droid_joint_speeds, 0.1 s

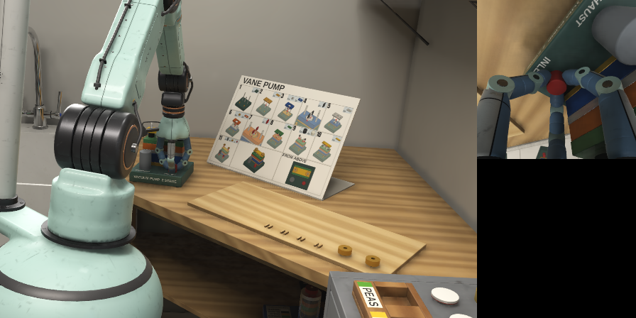R joints -31 33 99 -7 38 -3, 438 268 48, 5 2 -100, 78 62 5, 16, tips 0 -15 145, 13 9 145, -14 9 145. Torso joints 275. Base. Camera -626 -762 558, 76 57 -31, 62 -78 7

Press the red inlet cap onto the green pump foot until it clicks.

[0.00, 0.00, 0.00, 0.00, 0.00, 0.00, 0.91, 0.000, 0.000, 0.000, 0.000, 0.000, 0.000, 0.000, 0.000, 0.000, 0.000, 0.000, 0.000, 0.00]
